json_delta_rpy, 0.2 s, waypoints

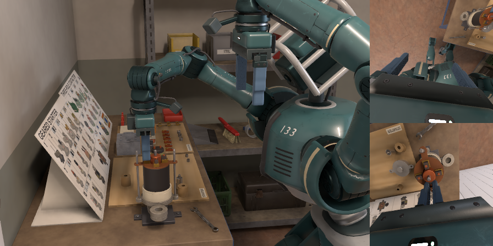R 466 -58 191, 0 -1 -100, 2 100 -1, 8. L 263 187 417, 0 0 -100, 0 -100 0, 110. Base. Camera 502 987 625, -13 -94 -32, -99 14 -1

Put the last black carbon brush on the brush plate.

{"right": {"position": {"x": 0.0, "y": 0.0, "z": -6.0}, "grip": 0.05}, "left": {"position": {"x": 0.3, "y": -0.3, "z": 0.1}, "rotation": {"roll": 0.2, "pitch": 0.1, "yaw": 0.0}}, "base": {"forward": -0.6, "left": -0.2, "turn_left": 0.0}}
